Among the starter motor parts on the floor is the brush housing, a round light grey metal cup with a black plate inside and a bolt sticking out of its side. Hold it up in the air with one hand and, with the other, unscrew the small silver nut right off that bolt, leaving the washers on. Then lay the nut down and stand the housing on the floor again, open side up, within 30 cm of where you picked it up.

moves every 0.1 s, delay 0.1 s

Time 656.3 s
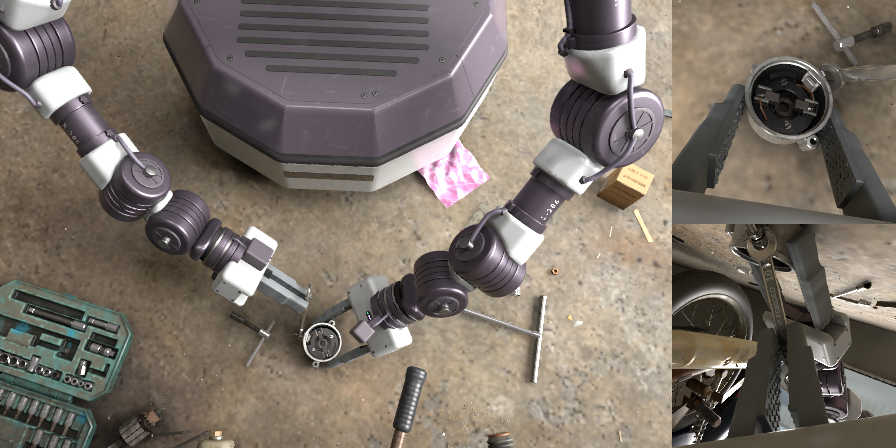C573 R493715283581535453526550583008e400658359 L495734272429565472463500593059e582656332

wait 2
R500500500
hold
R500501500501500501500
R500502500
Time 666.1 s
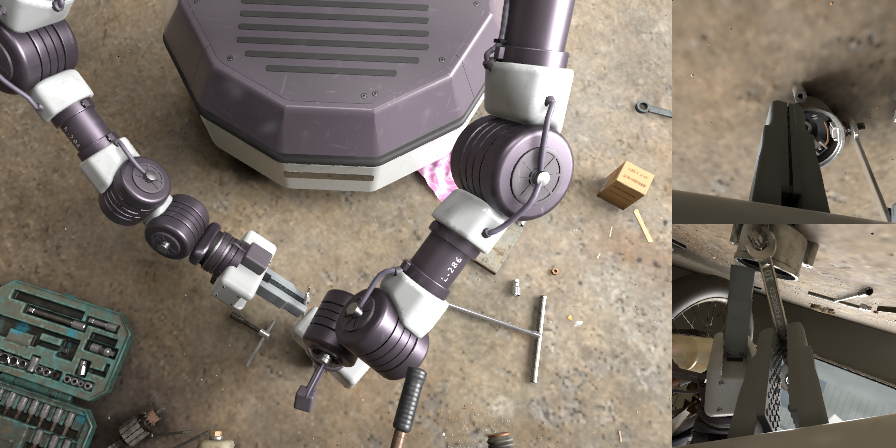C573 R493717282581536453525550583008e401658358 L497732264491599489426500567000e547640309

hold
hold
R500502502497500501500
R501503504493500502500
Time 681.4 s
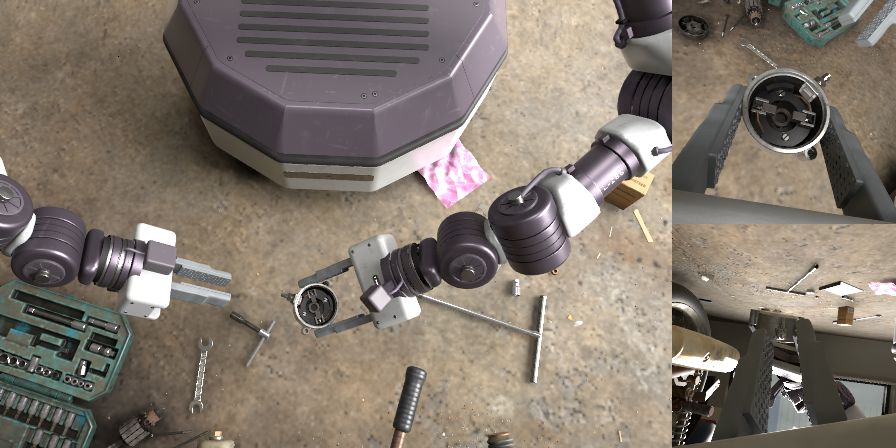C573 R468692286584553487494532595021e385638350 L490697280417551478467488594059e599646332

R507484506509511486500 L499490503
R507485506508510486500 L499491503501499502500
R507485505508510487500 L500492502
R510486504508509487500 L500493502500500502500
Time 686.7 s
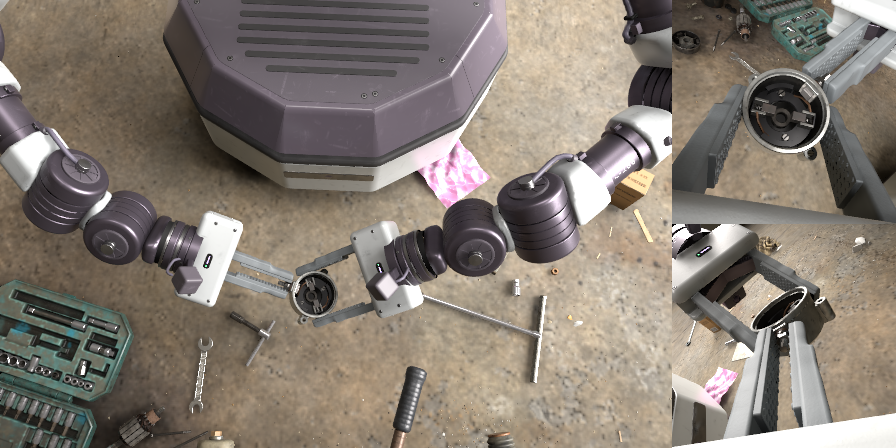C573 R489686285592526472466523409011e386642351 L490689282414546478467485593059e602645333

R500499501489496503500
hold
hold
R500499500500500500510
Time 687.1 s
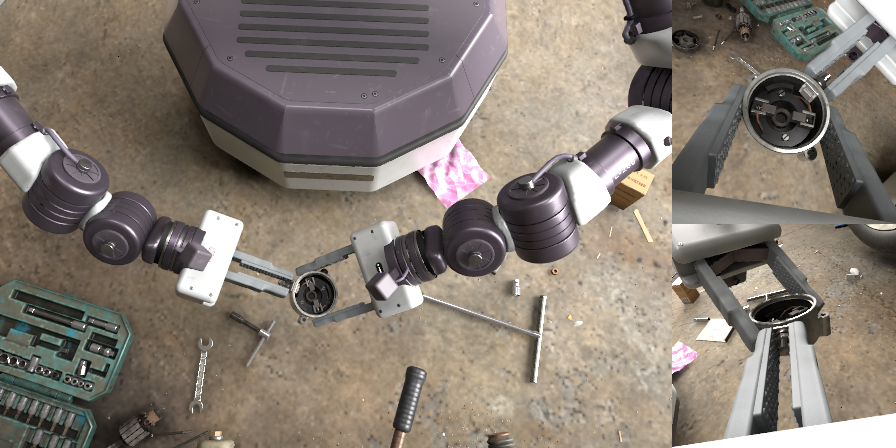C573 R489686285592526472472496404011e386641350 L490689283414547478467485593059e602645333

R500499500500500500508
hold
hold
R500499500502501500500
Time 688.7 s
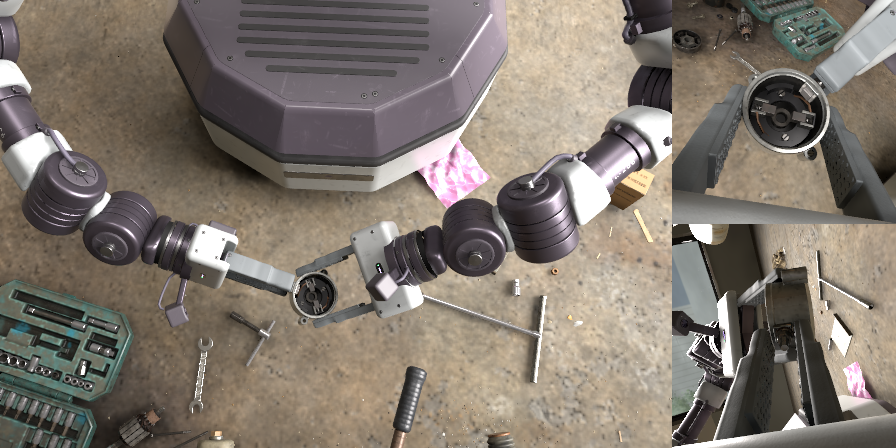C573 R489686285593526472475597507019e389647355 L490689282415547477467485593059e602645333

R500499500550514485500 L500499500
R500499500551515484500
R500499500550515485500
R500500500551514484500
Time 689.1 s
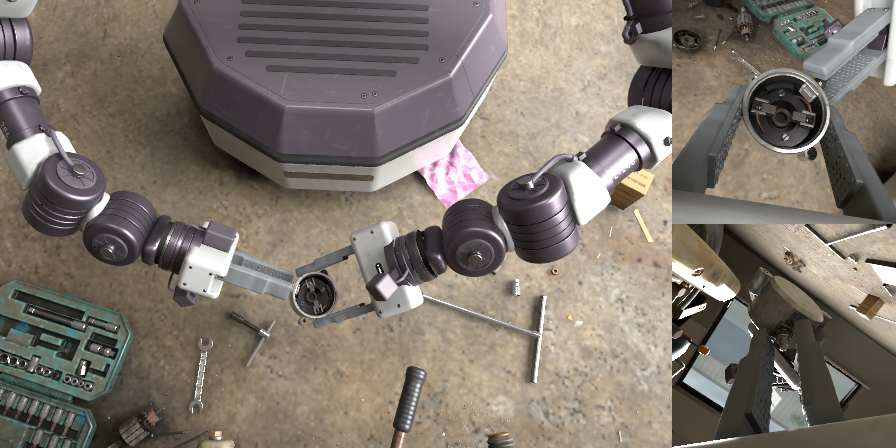C573 R489686285592526472503569572019e392650357 L490689282415547477467485593059e602645333

R501499500550514484500
R502498501551514484500
R500499501551514485500
R500500500551514485500
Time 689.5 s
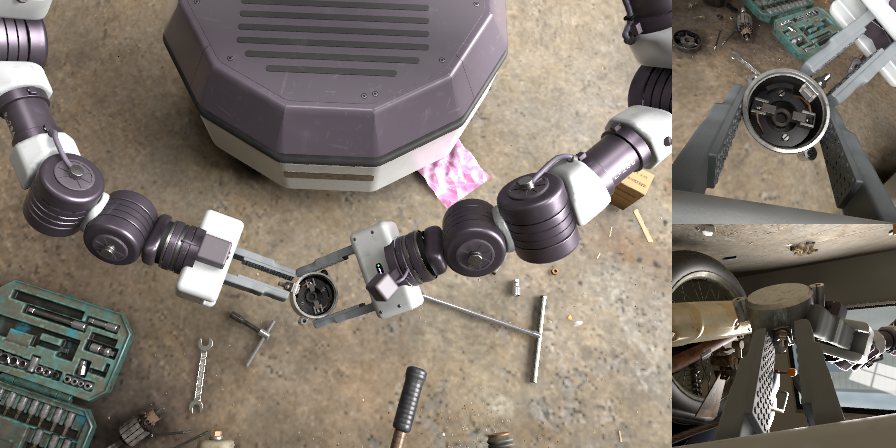C573 R490686285592526472529501596019e395654359 L490689282415547477467485593059e602645333

R500499500550514484500
R501499501550514484500
R500500500550514485500
R500499500550514485500
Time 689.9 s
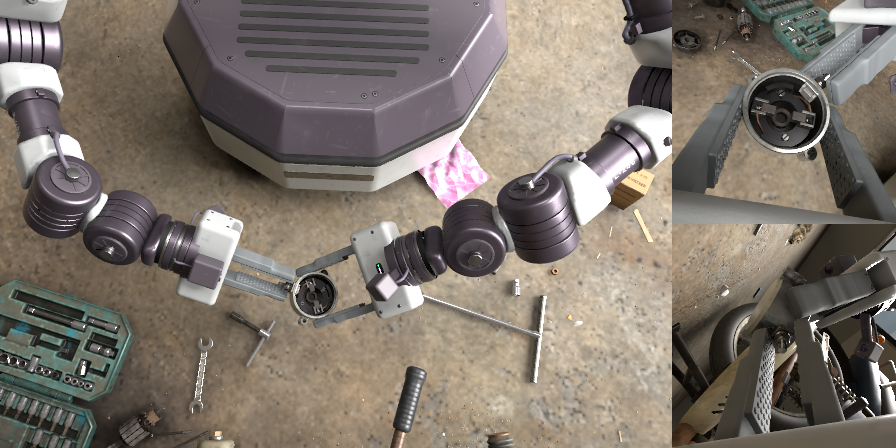C573 R489686285592526472538432563019e398657361 L490689282415547477467485593059e602645333

R500499500550514485500
R501499501550514485500
R500500500550514485500
R500500500547513485500
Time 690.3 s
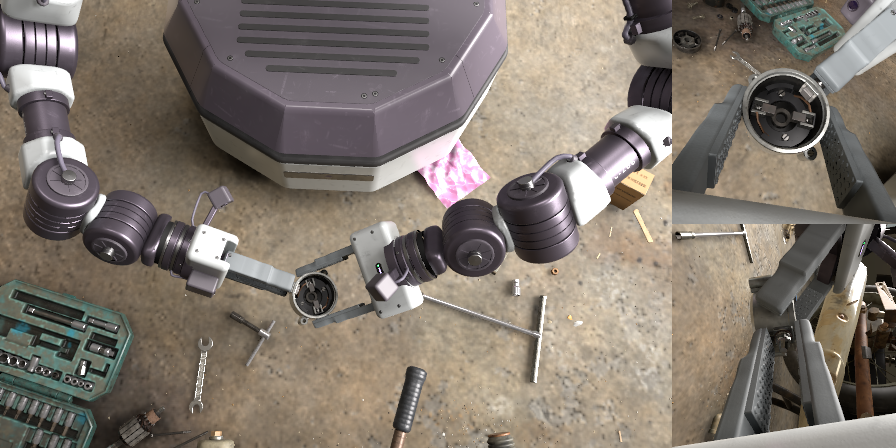C573 R489686285592526472525404493019e403661362 L490689282415547477467485593059e602645333

R500499500530509490500
R501499501512504496500
hold
R500499500
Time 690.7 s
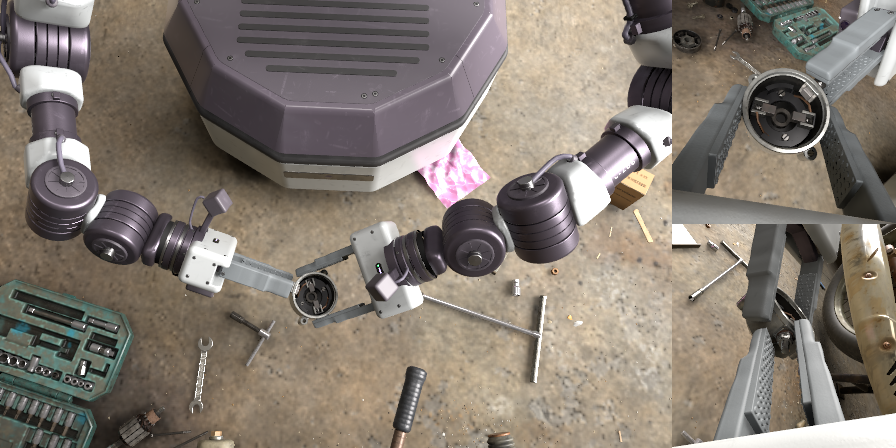C573 R490686285592526472508414449019e406663363 L490689282415547477467485593059e602645333

hold
R500499500500500500481
hold
hold
hold
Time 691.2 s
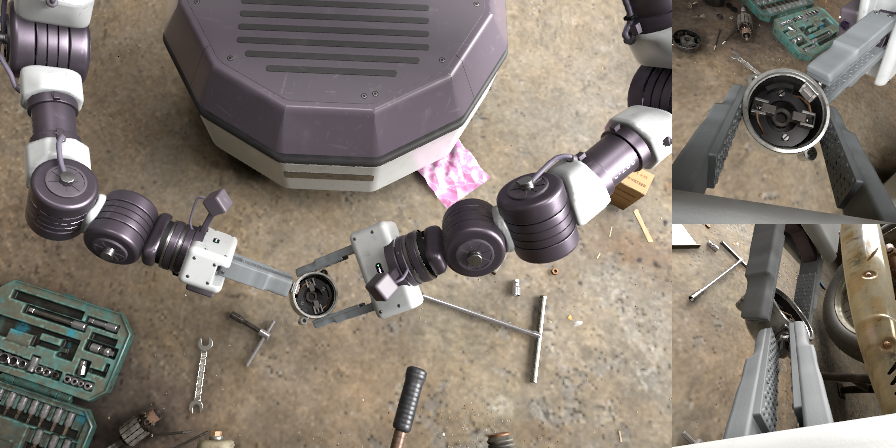C573 R490686285592526472508414449011e406663363 L490690282415547477467485593059e602645333

hold
hold
R499499500496499502500
R499499501489497504500
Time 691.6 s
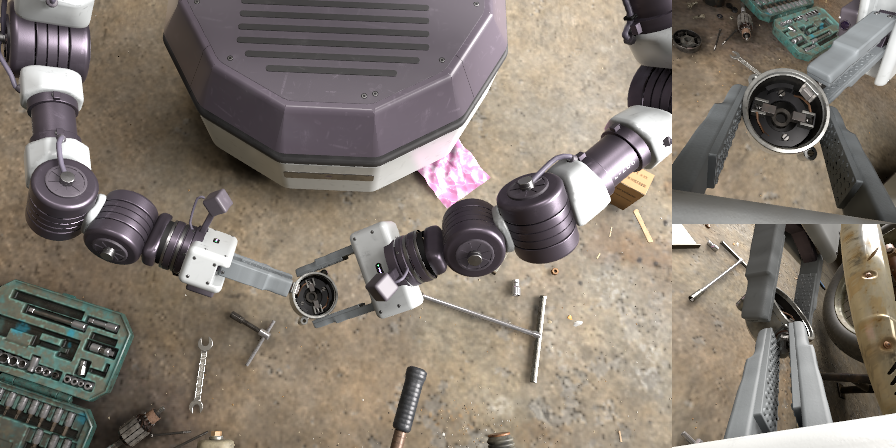C573 R490686285592526472508414449011e406663363 L490689282415547477467485593059e602645333

R499499501477493507500
R499499501463489511500
R499499500453487514500
R499499500450486515500
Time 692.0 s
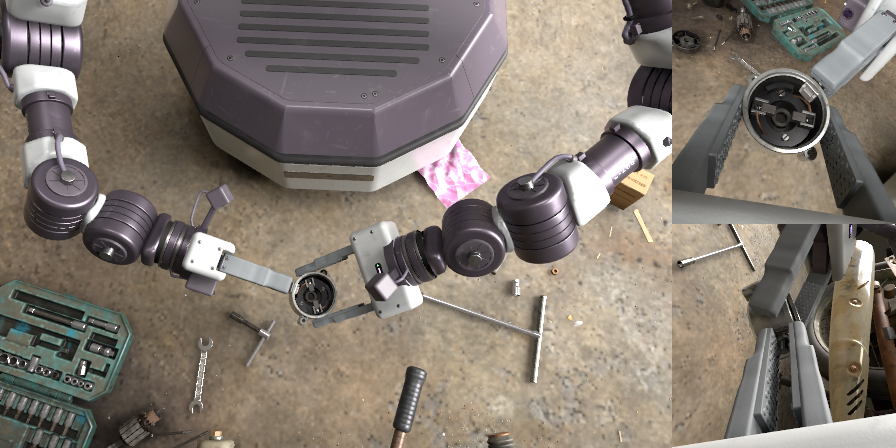C573 R489686285592526472523404488011e403661362 L490689282414547478467485593059e602645333

R500499501450486516500
R500499501449486516500
R500499500449486516500
R499498500448485516500
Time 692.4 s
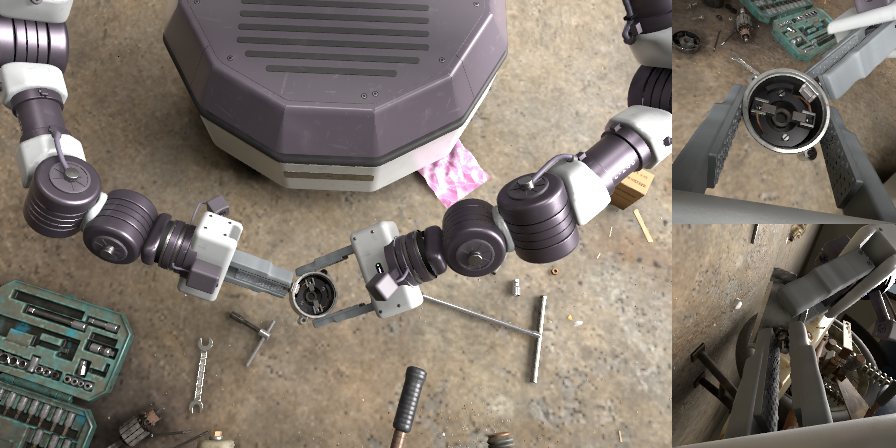C573 R489686285592526472538428558011e399658361 L490689282414546478467485593059e602645333

R499498501449485516500
R500498501449485516500
R500499501449486515500
R500499501450486515500
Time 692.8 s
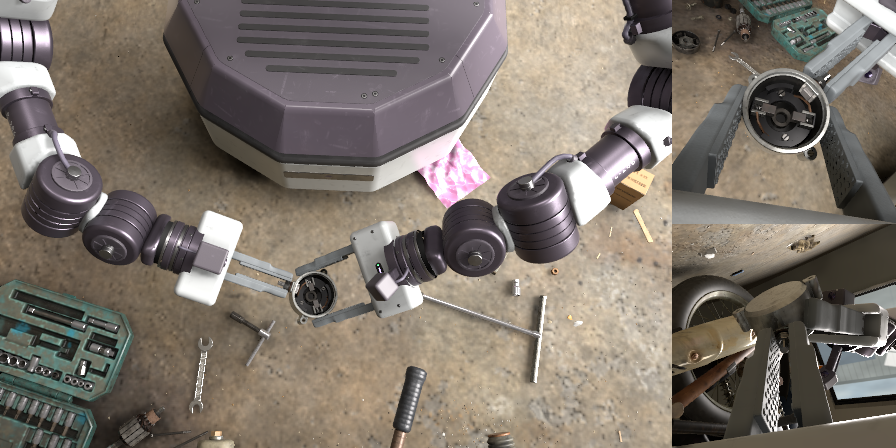C573 R489686285592526472530495595011e396655359 L490689282414546478467485593059e602645333

R500499501449486515500
R500498501449485516500
R500499501450485516500
R500498501450486515500
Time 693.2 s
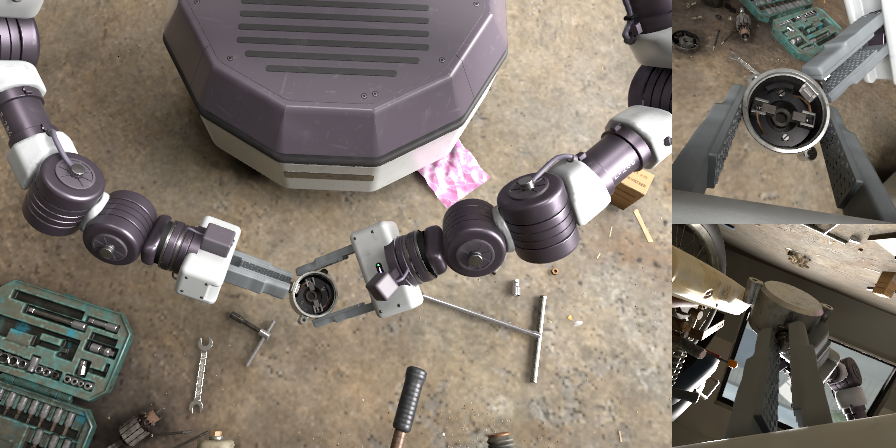C573 R489686285592526472505565576011e393651358 L490689282414546478467485593059e602645333

R500499502449486515500
R500498502449485516500
R500499501449485516500
R500499501449485516500
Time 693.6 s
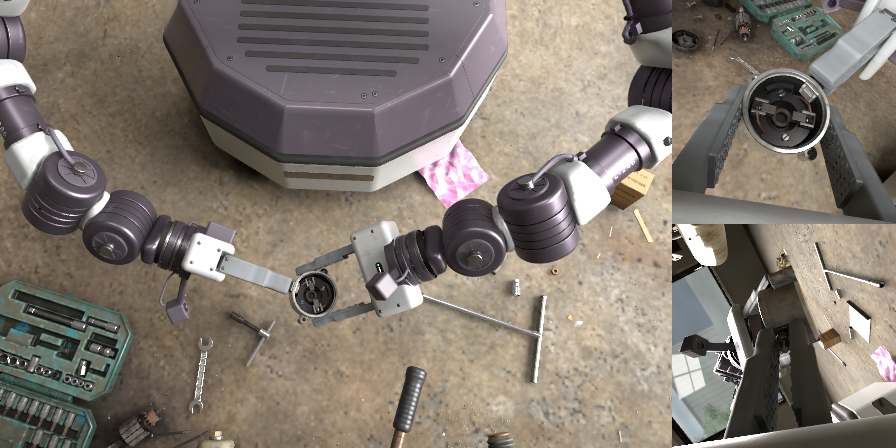C573 R489686285592526472477596513011e390648356 L490689283414546478468485593059e602645333

R500499502449485515500
R500499502449485516500
R500499501450486515500
R500499501450486515500
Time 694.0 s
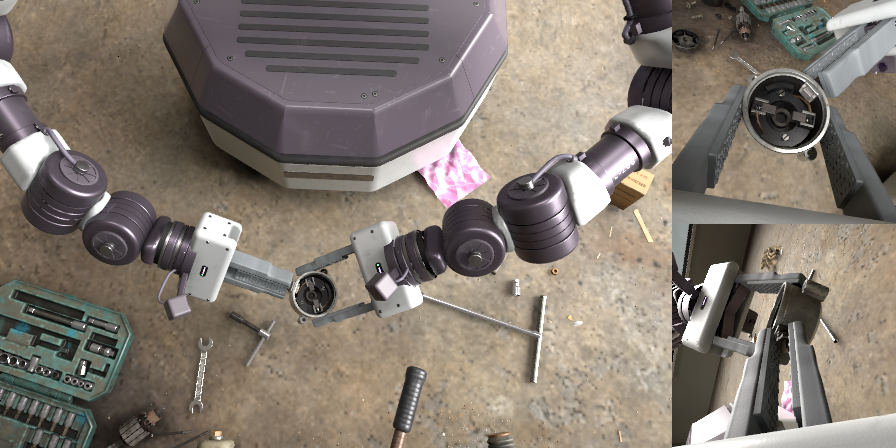C573 R489686285592526472462572442011e388645353 L490689283414547478467485593059e602645333

R500499501449485516500
R500499501450485516500 L500499499500499500500
R500500501461489512500
R500500501479494506500
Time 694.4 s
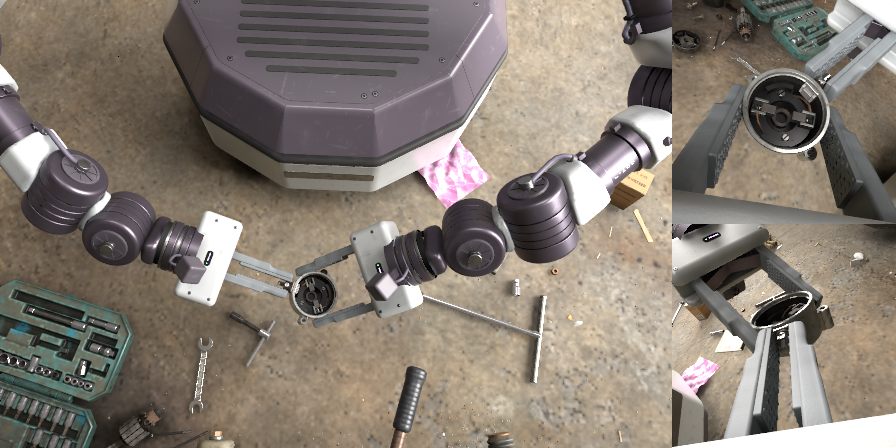C573 R489685285592526472469507405011e386641351 L490689282414547477467485593059e602645333

hold
R500499501
hold
R500499501500500500510
R500499501500500500508
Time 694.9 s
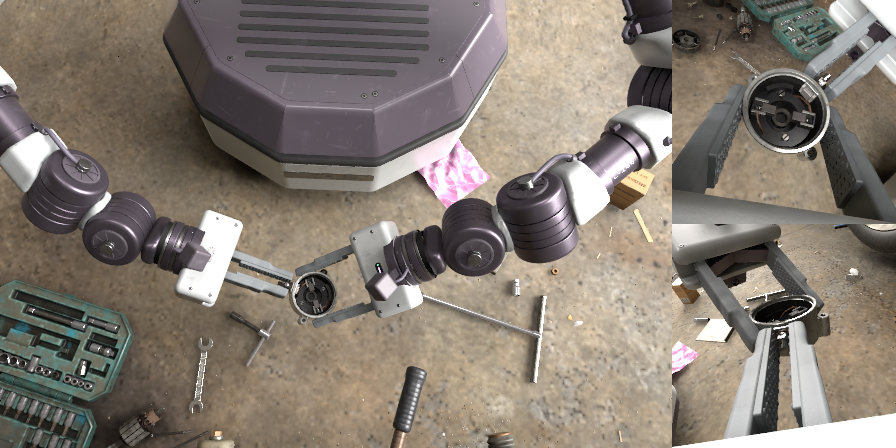C573 R489686285592526472472496404011e386641350 L490690282415547477467485593059e602645333

hold
hold
R500500500502500500500
R500500500507502498500
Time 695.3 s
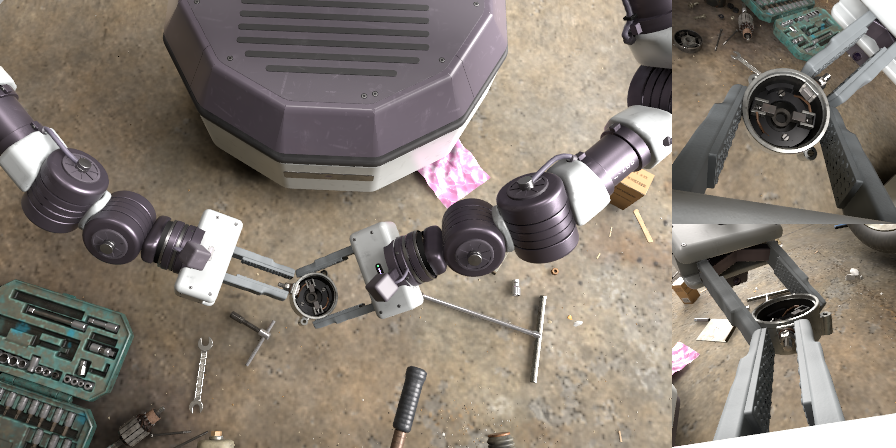C573 R489685285592526472472496404019e386641351 L490690282415547477466485593059e602645333

R501499500516505495500
R501499500530509491500
R500499500543512487500
R500499501549514485500
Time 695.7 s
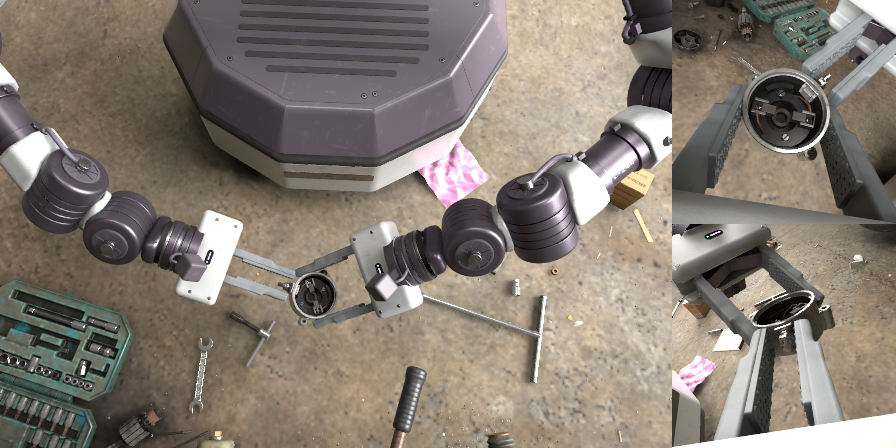C573 R489686285592526472466520408019e386642351 L490689282415547477467485593059e602645333

R501499501550514484500
R501500500550514484500
R500499499550514485500
R500499500550514485500
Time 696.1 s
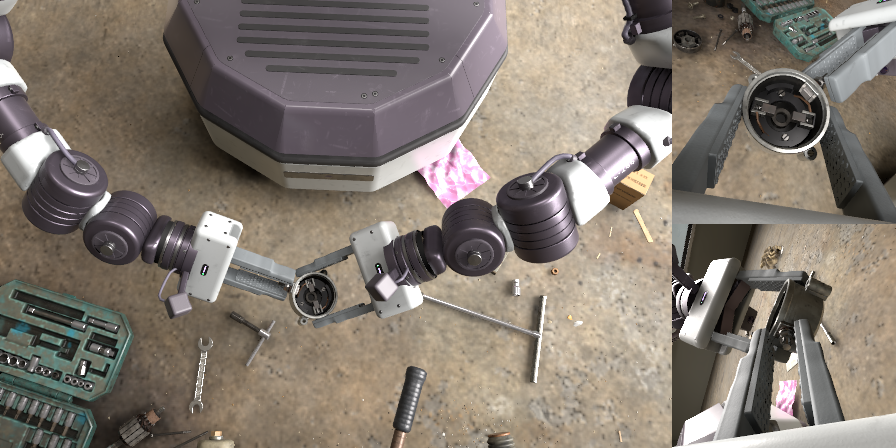C573 R489686285593526472464581453019e388645354 L490690282415547477467485593059e602645333

R500499501550514485500
R500500501550514484500
R500499500551514484500e504506503
R500499500550514485500
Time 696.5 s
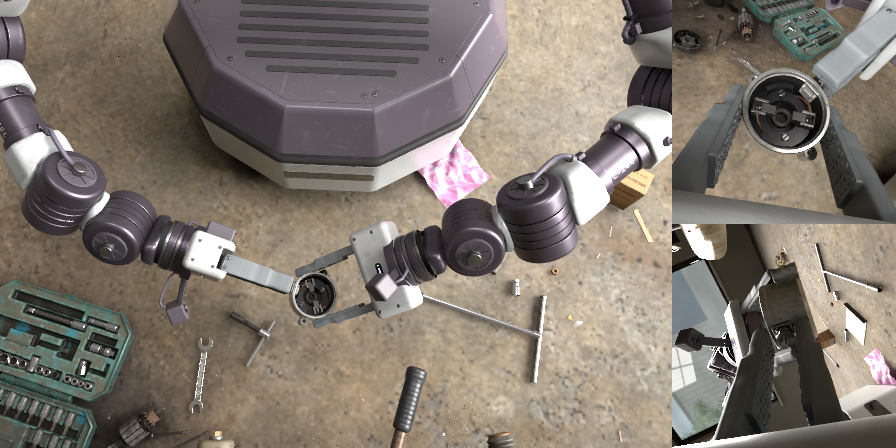C573 R489686285593526472481595526019e390648356 L490689282415547477467485593059e602645333

R500499500550514485500
R500499501551514485500
R500499500551515484500
R501499500551515484500
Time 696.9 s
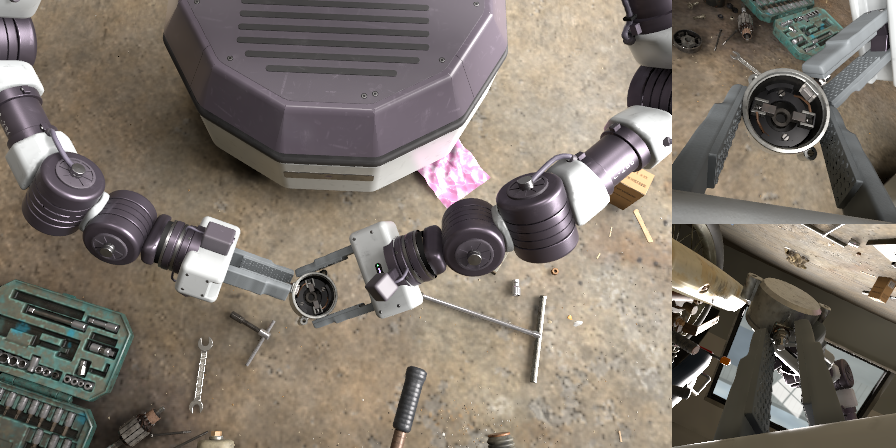C573 R489686285592526472510554583019e392651358 L490689282415547477467485593059e602645333

R501500500550514484500
R500500500550514485500
R500499500550514485500
R500499501551514484500
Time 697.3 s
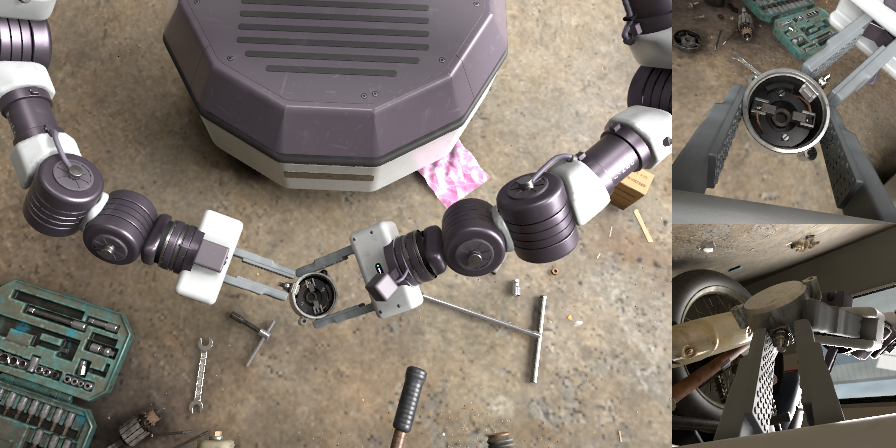C573 R489686285592526472533482593019e395655360 L490690282415547477467485593059e602645333

R501499501551514484500
R500500500550514485500
R500499500550514485500
R500499500551514484500
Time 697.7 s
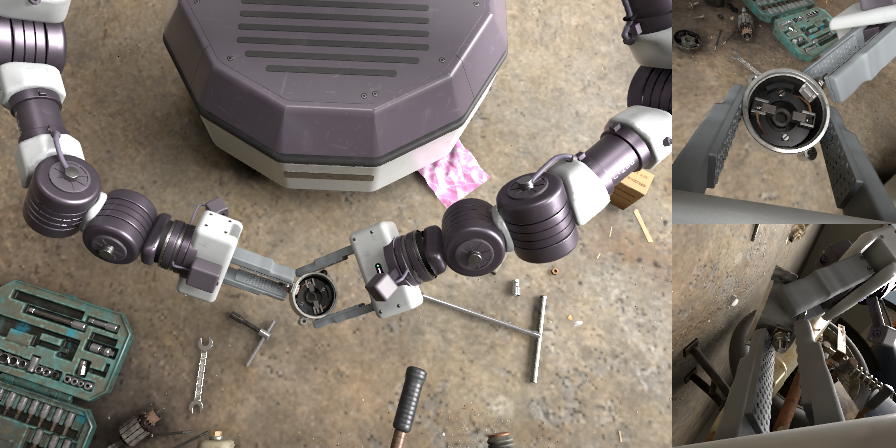C573 R489686285592526472537420548019e399658361 L490689282415547477467485593059e602645333

R501499500550514484500
R500500500550514484500
R500500501547513486500
R500499500531509491500
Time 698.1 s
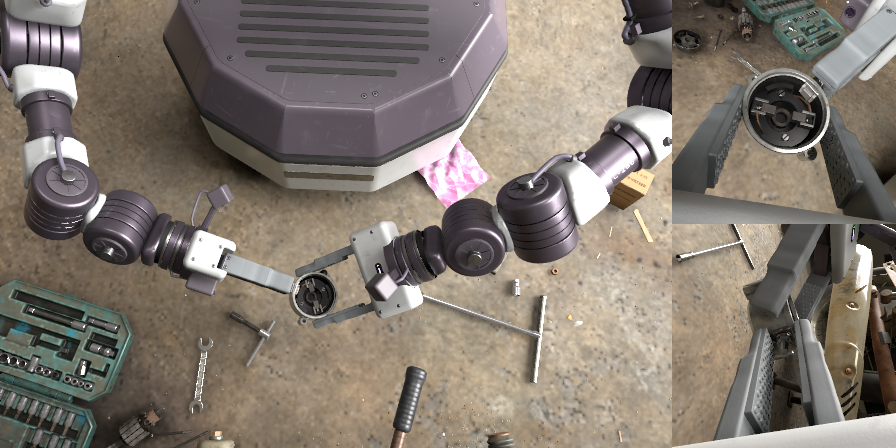C573 R489686285592526472519405475019e404662362 L490690282415547477467485593059e602645333

hold
R500499500
R500499500500500500500
hold
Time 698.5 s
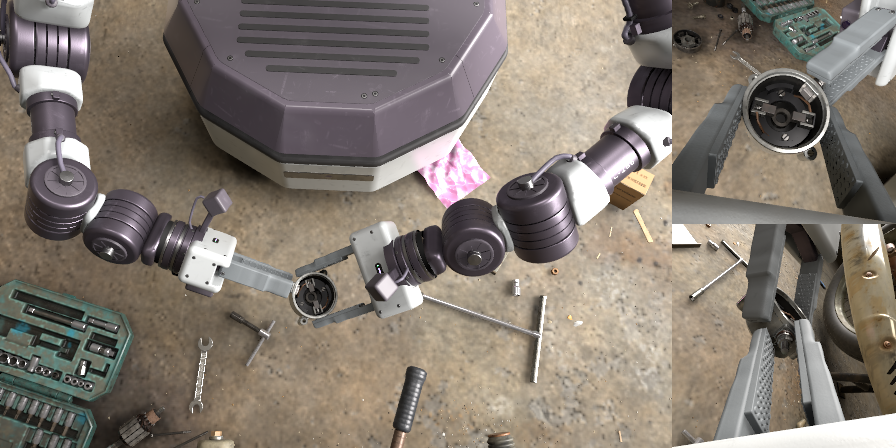C573 R489686285592526472509414449019e405663363 L490690282415547477467485593059e602645333

hold
R500499501499500500481
hold
hold
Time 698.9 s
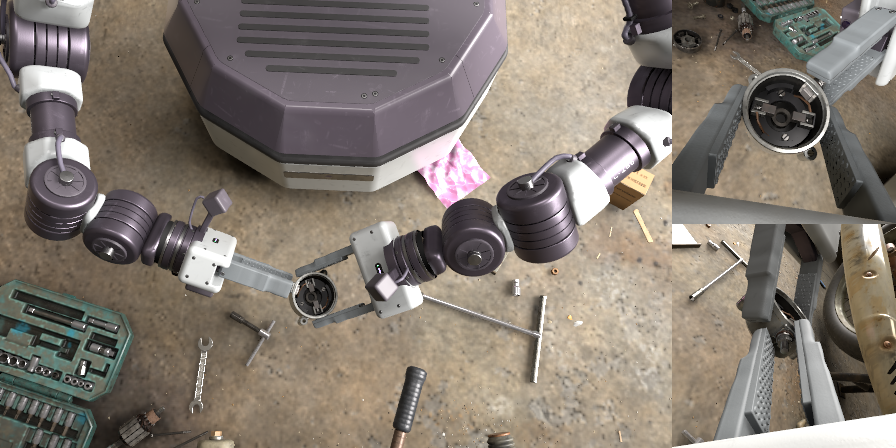C573 R489686285592526472509414449017e405663363 L490690282415547477467485593059e602645333

R500500500
hold
hold
R499499500497499501500
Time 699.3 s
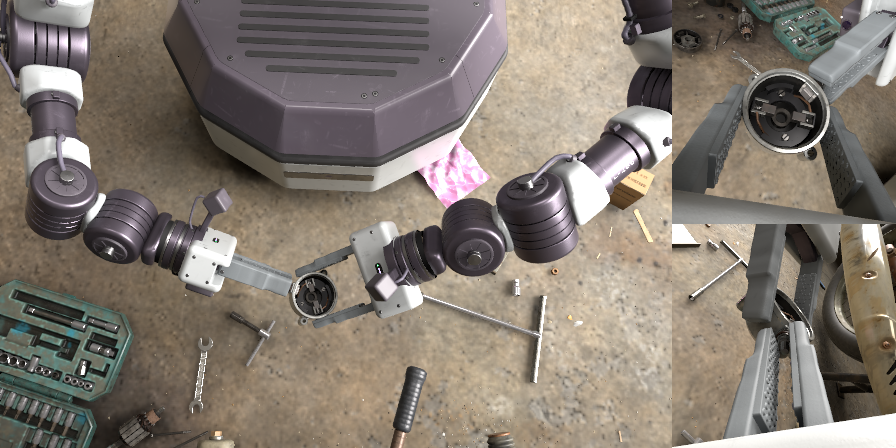C573 R489686285592526472509414449011e405663363 L490690282415547477467485593059e602645333

R499499501490497503500
R499499501477493507500
R499499501462489512500
R499499500453487515500
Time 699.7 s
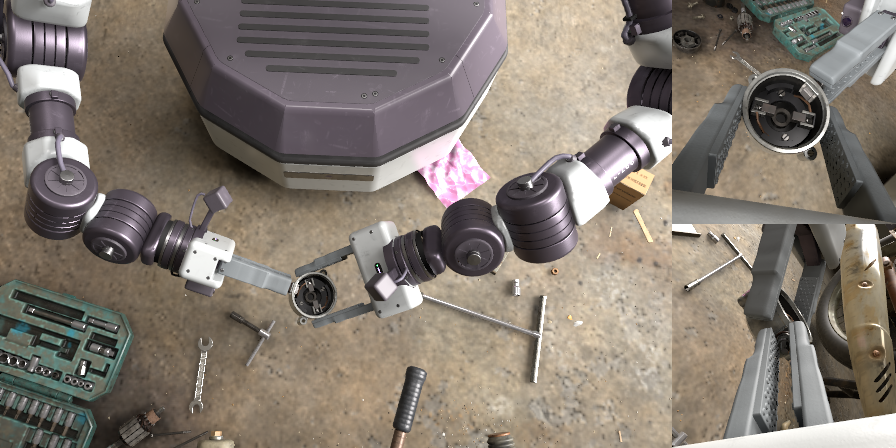C573 R489686285592526472515408464011e404662363 L490690282415547477467485593059e602645333

R499499500450486515500
R499499500450486515500
R499499500449486516500
R500498500449486516500
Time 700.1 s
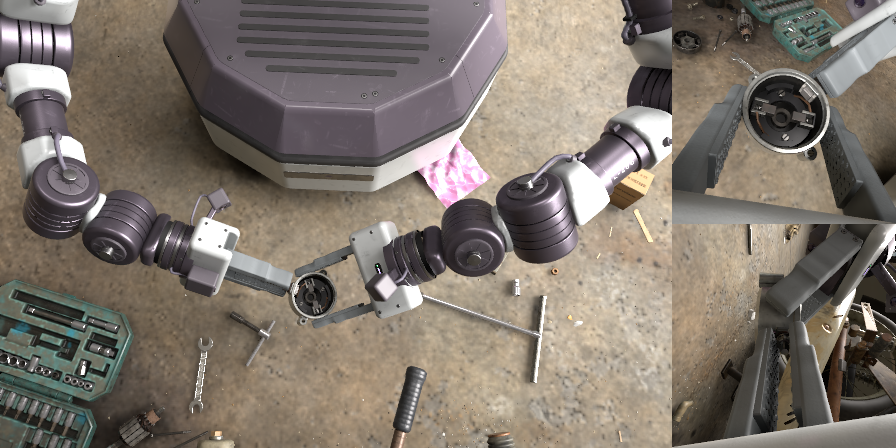C573 R489686285592526472535413534011e400659362 L490689282415547477467485593059e602645333

R500498501449486516500
R500498501450486515500
R500498501450485515500 L501500500
R500498500449485516500
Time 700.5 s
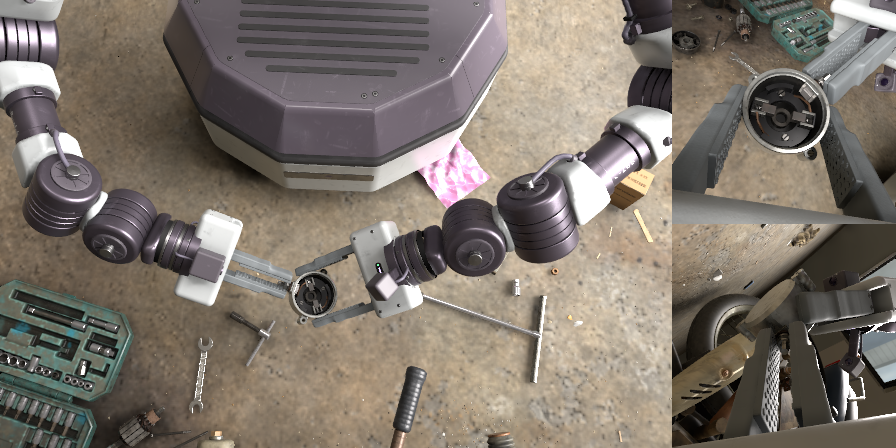C573 R489686285592526471536467587011e396656360 L490689282414546478467484593059e602645333

R500498501449486516500
R500498501449486515500
R500498501449485515500
R500498501449485515500
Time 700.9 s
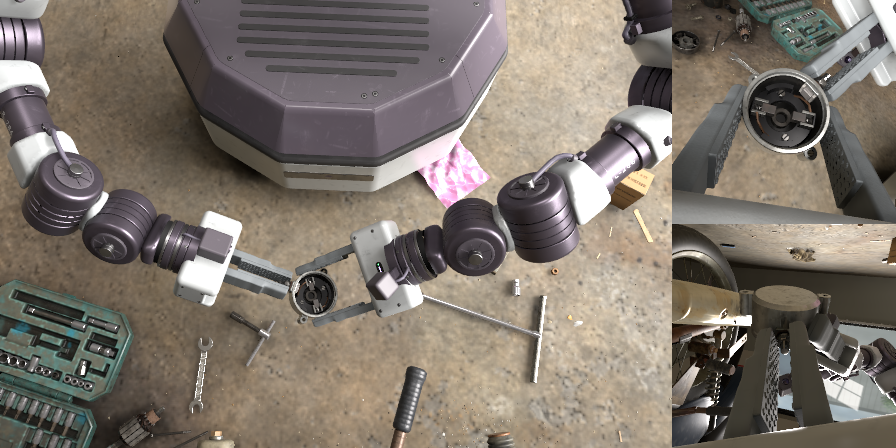C573 R489686285592526471516541590011e393652359 L490689283414546478467484593059e602645334

R500498501449485516500
R500498502450486516500
R500498502449486516500
R500499502449485515500
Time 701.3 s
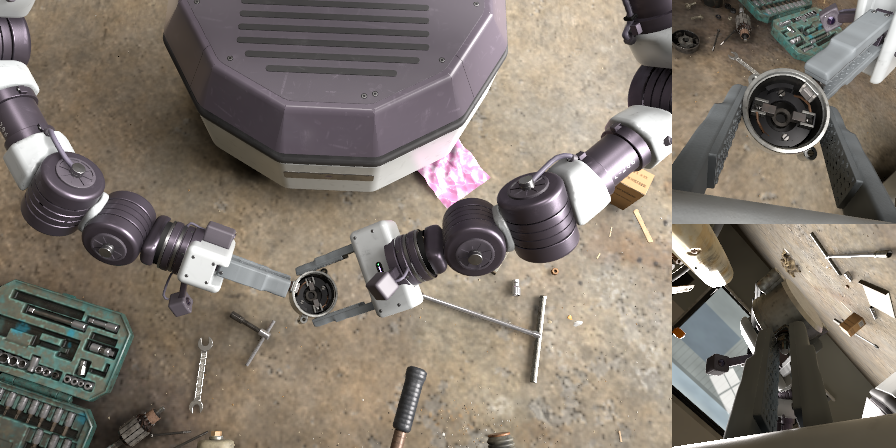C573 R489686284592526472486591540011e390649356 L490689283414546478467484593059e602645334

R500499502450485515500
R500499502450485516500
R500499502449485516500
R500499502449485516500
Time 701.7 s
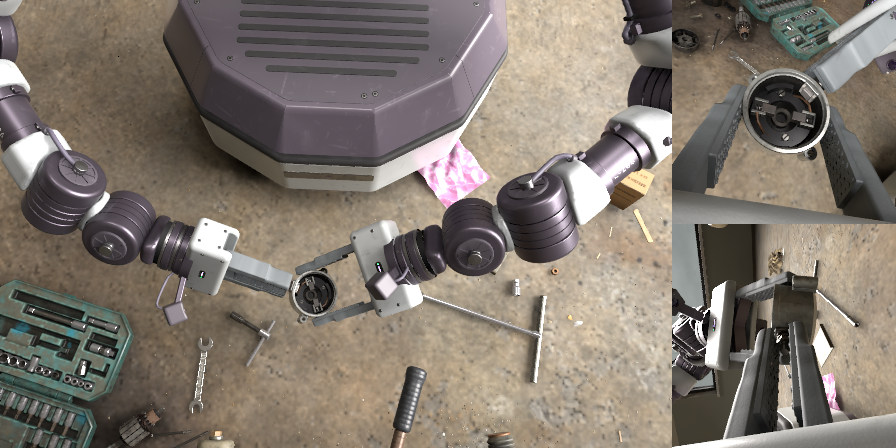C573 R489685285592526472465588467011e388646354 L490689283414547478467484593059e602645333

R500500502449486515500
R499500502449486516500
R499500501450485516500
R499500501460488513500
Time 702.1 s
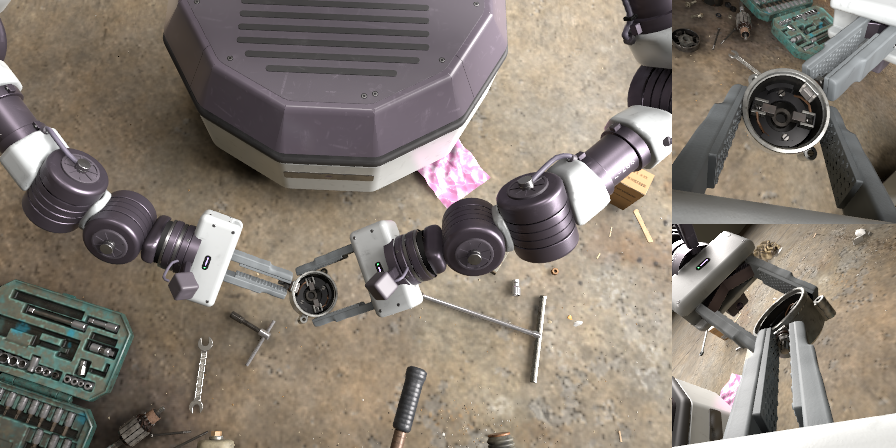C573 R489685285592525471464533413011e387643352 L490690283415547478467485593059e602645333

R499500501479494507500
hold
hold
R499500501501500500510
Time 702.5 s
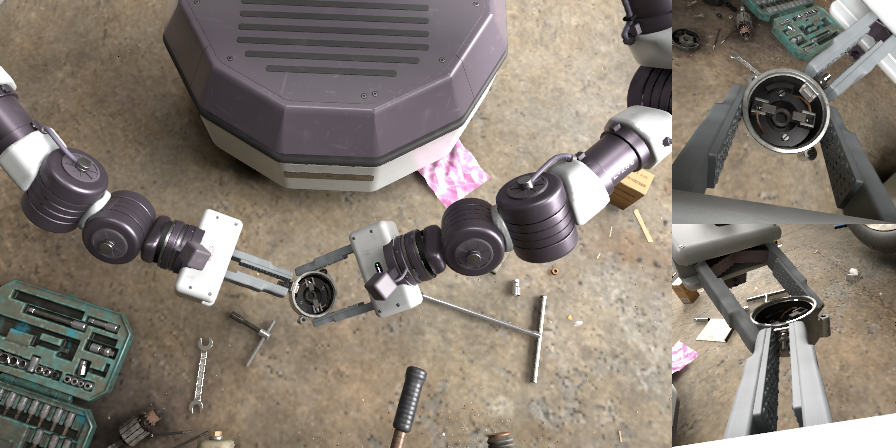C573 R489685285592526472472495404011e386641351 L490690283415547478467485593059e602645333

R499500501501500500508
hold
hold
R500499500501500500500
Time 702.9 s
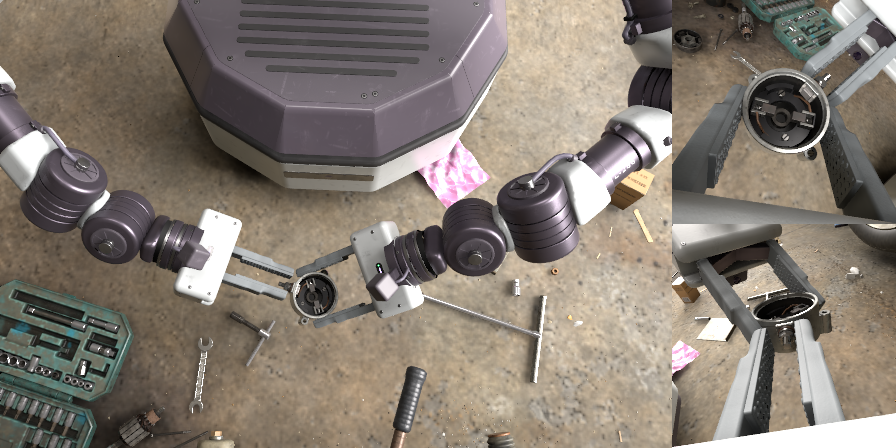C573 R489686285592526472472496404019e386641351 L490690282415547477467485593059e602645333

R500499500507502498500
R499499500515505495500
R500499500529508491500
R500499500541511487500
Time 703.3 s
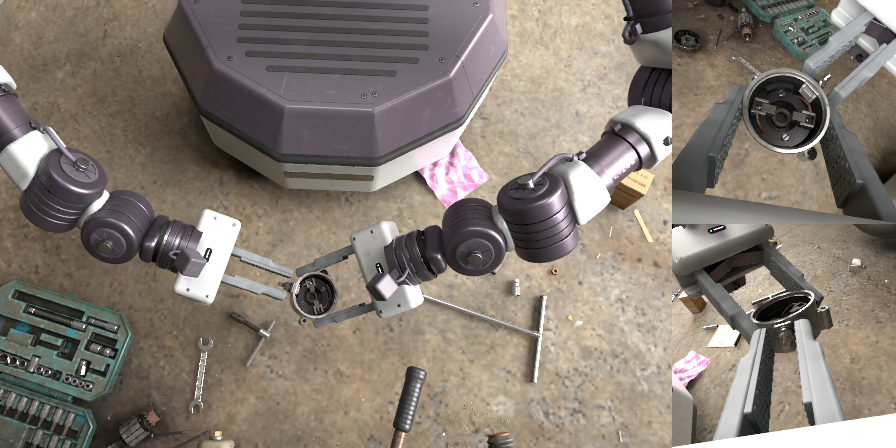C573 R489686285592526472468512406019e386641351 L490689282415547477467485593059e602645333

R500499500547513485500
R500500501548514485500
R501499501549514485500e503505504
R500499500549514485500
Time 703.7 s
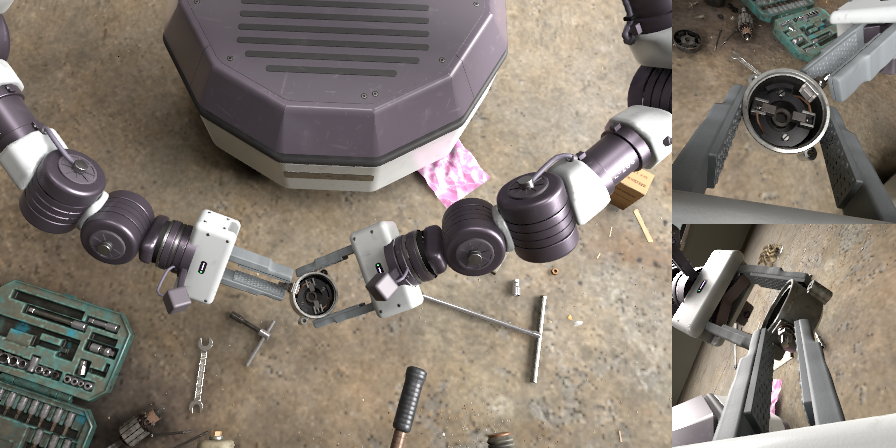C573 R489685285593526472462572442019e387644353 L490689282415547477467485593059e602645333

R500499500548513486500
R500500500548513486500
R500499500548514485500
R500499501549514485500
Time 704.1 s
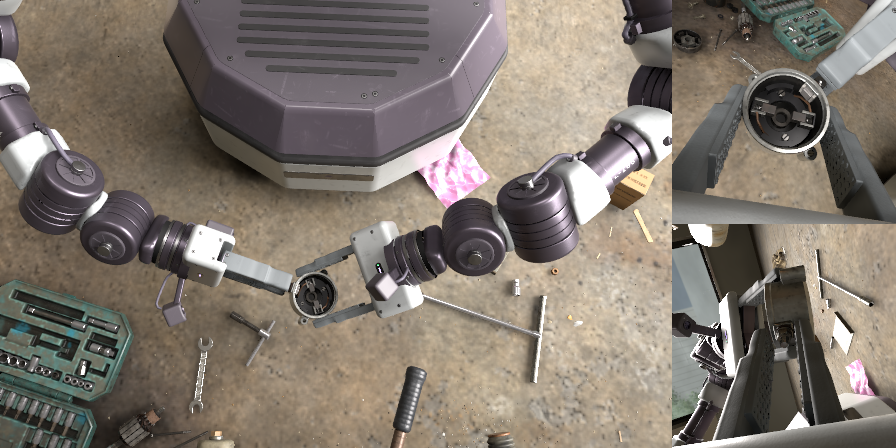C573 R489685285592526472476597510019e388646355 L490689282415547477467485593059e602645333

R500499500548514485500
R500499500548514485500
R501500500548513485500
R501499500548513485500
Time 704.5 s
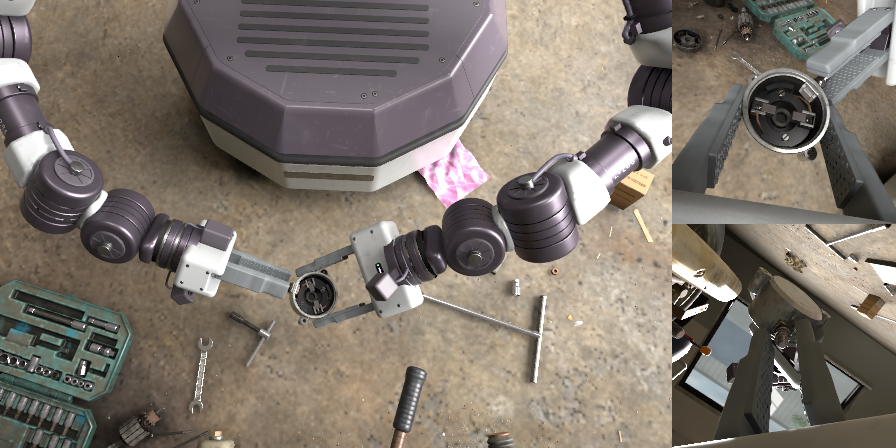C573 R489685285592526472503569572019e391650357 L490689282415547477467485593059e602645333

R500499500548513485500
R500499501545513486500
R500499500529508491500
R500499500511503497500
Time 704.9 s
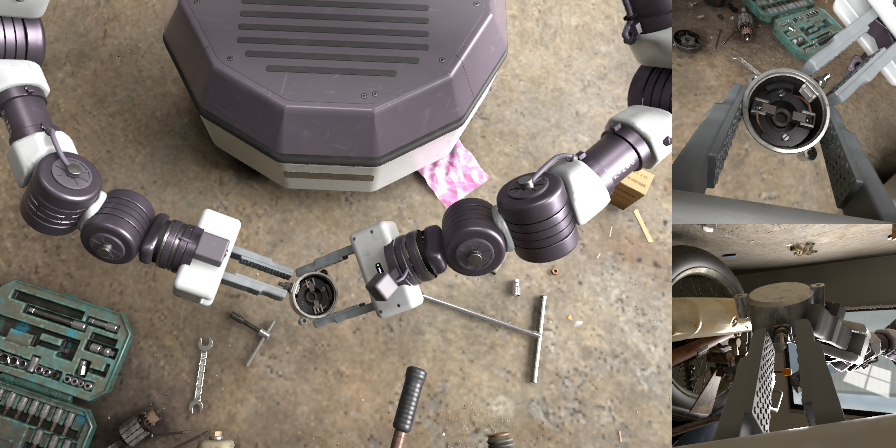C573 R489685285592526472527509596019e394653359 L490689282415547477467485593059e602645333

hold
R500499500
hold
R500499500500500500481
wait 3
